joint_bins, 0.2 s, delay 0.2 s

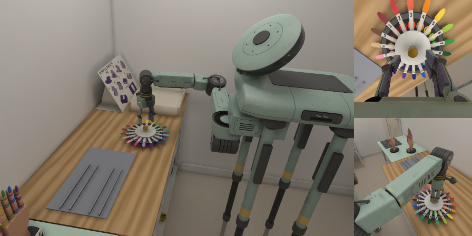R joints 88 105 -84 102 -74 93 59, 629 -287 115, 0 -1 -100, -70 -72 1, 60. Torso joints 618. Base. Camera 358 928 853, 7 -86 -50, -99 -12 7

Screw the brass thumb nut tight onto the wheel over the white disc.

143 133 141 137 138 134 126 127 128 128 128 128
